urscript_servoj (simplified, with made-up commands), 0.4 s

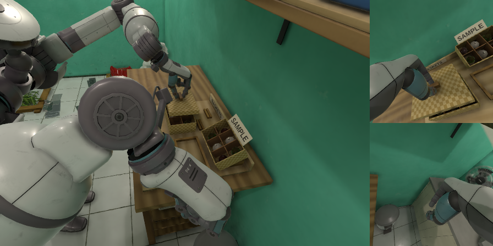R joints 144 70 -79 96 -111 95 -129, 755 -525 274, 0 0 -100, 86 -50 0, 4, tips 21 40 153, 24 76 154, 9 54 93. L joints 151 36 -101 113 69 -88 94, 749 60 154, 5 1 -100, -96 -28 -5, 1, tips 21 -43 153, 24 -72 155, 9 -56 79. Torso joints 279. Base. Camera 707 -678 649, 7 74 -67, 100 -5 6
right: servoj([2.5065, 1.2174, -1.3729, 1.6791, -1.9414, 1.6579, -2.2553])
right: rq_move(246)
right: set_thumb([0.021, 0.040, 0.153])
right: set_index([0.024, 0.076, 0.154])
right: set_middle([0.009, 0.054, 0.093])
left: servoj([2.6280, 0.6231, -1.7583, 1.9781, 1.2121, -1.5296, 1.6330])
left: rq_move(253)
left: set_thumb([0.021, -0.043, 0.153])
left: set_index([0.024, -0.072, 0.155])
left: set_middle([0.009, -0.056, 0.079])
set_torso([0.279])
set_base([0.000, 0.000, 0.0000])

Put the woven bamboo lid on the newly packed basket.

right: servoj([2.5071, 1.2172, -1.3728, 1.6791, -1.9417, 1.6588, -2.2557])
right: set_thumb([0.022, 0.040, 0.153])
left: servoj([2.6227, 0.6638, -1.7803, 1.9830, 1.1892, -1.5033, 1.6073])
left: rq_move(254)
left: set_thumb([0.022, -0.052, 0.151])
left: set_index([0.026, -0.063, 0.152])
